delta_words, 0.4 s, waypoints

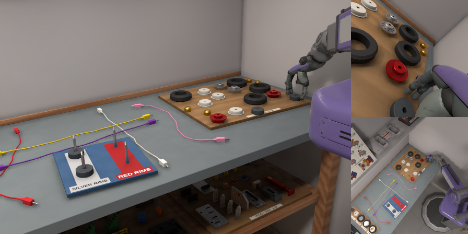R 425 414 1229, 0 100 0, -40 0 92, 51, tips 15 15 122, 24 81 123, 6 81 123, -9 32 78, -18 32 70. Base. Camera 447, -1 37 93, 100 3 0

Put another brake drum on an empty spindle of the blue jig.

R down 7 close 16t500506500i500492500m500492500r500500499l501500500
